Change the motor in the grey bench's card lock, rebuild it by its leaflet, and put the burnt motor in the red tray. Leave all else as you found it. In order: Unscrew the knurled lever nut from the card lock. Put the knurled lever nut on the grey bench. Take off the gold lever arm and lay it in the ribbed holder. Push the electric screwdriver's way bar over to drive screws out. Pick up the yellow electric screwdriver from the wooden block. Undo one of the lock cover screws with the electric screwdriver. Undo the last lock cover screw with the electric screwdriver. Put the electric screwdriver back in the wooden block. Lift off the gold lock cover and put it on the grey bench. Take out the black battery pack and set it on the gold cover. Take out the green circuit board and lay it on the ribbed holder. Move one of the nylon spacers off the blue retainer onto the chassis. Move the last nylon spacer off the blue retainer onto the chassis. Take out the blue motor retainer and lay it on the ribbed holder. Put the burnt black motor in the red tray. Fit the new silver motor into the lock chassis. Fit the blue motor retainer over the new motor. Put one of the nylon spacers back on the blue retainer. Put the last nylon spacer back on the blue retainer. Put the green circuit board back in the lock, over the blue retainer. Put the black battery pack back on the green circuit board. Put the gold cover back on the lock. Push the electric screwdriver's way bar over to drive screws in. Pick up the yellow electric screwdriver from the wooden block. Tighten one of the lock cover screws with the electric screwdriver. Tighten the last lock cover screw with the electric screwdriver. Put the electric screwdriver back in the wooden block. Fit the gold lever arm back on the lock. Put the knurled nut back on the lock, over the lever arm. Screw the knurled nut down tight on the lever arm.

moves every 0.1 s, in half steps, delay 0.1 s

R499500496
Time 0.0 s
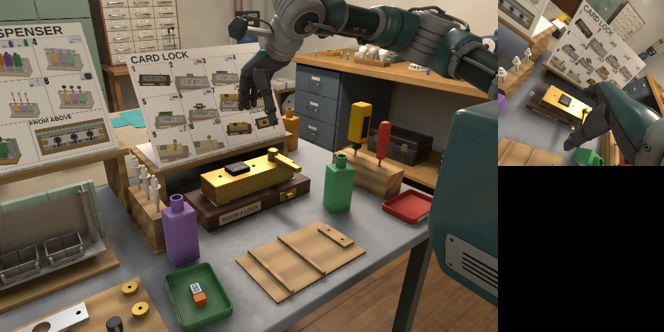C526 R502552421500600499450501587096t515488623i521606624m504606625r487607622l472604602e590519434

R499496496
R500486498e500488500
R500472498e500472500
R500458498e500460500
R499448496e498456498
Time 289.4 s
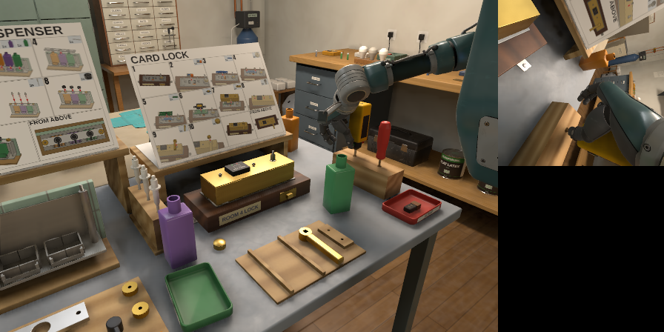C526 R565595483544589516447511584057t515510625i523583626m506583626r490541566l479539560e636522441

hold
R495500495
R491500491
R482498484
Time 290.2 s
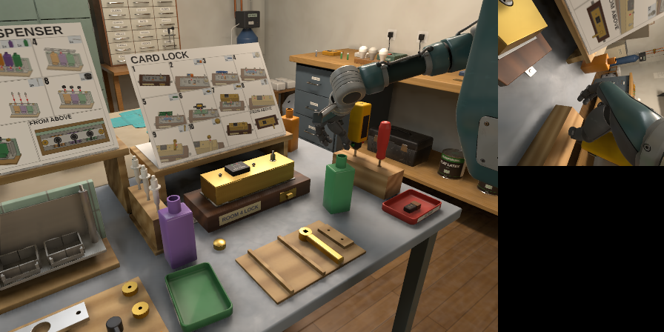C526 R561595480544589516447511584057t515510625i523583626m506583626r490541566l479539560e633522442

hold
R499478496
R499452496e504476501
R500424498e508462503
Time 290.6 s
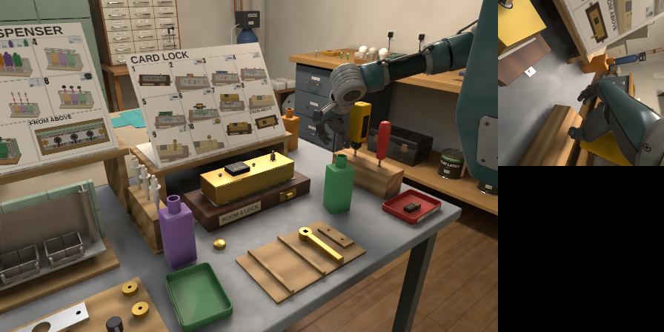C526 R561592480543589516447511584057t515510625i523583626m506583626r490541566l479539560e633522442

R500410498e512456502
R502400498497500506500
R504396497494498515500
R510404499491498523500
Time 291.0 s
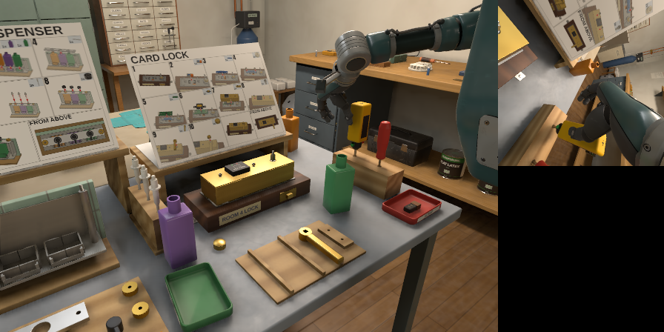C526 R561573480540590515446510584057t515510625i523583626m506583626r490541566l479539560e636514442

R518414500488498530500
R530426498486498534500
R544440498486498534500
R560470498486498532500e595500457
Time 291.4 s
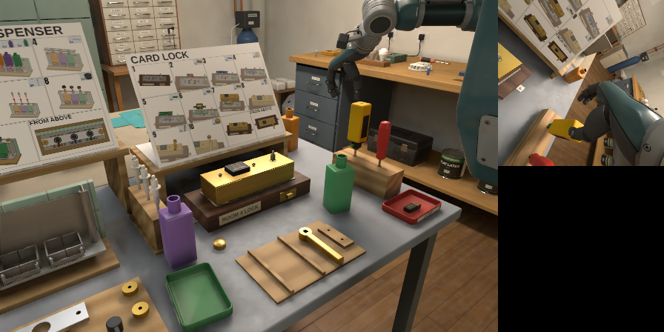C526 R566557480520598508443505582057t515510625i523583626m506583626r490541566l479539560e650509438

R566498497488498530500e592506452
R548524498491498521500
R522534497494498513500
R502526498
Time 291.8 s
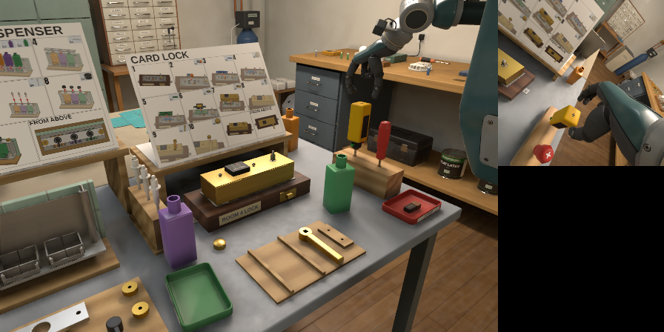C526 R577558480501600500441500581057t515510625i523583626m506583626r490541566l479539560e667510429

hold
hold
hold
hold
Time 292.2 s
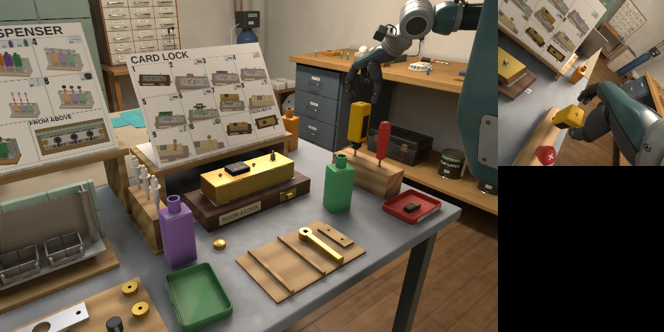C526 R576560480500600500441500581057t515510625i523583626m506583626r490541566l479539560e668511429

hold
R502514500
R502530500
R502542500
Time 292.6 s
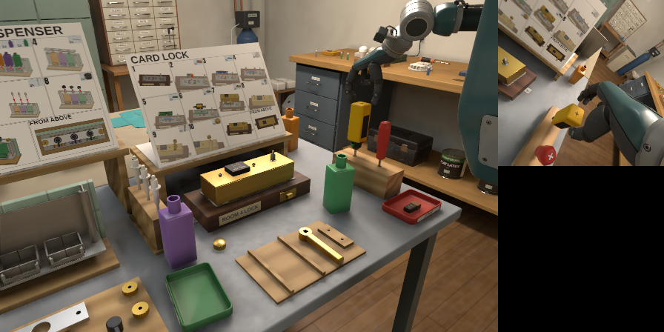C526 R577562480500600500441501581057t515510625i523583626m506583626r490541566l479539560e668511428

R500542498
R499544496
R499542494
R499542496
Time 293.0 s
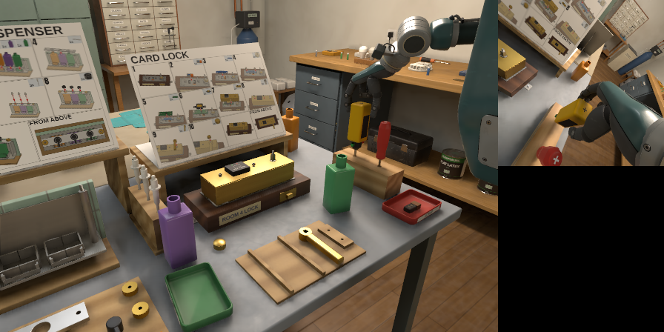C526 R577571481501600500441501581057t515510625i523583626m506583626r490541566l479539560e668514428

R499540496
R499538496
R499530496
R498516498500500502500
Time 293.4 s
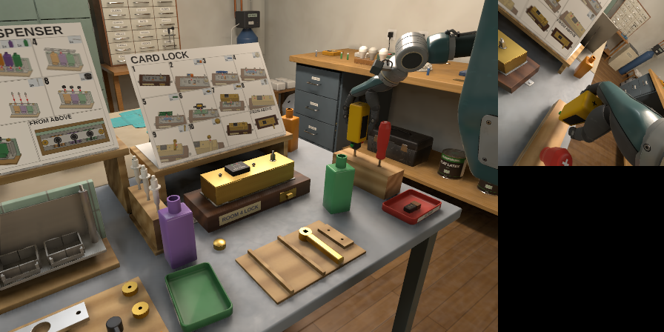C526 R577580480501600500441501581057t515510625i523583626m506583626r490541566l479539560e668517429

hold
R499500496
hold
Rt500503500i500497500m500497500
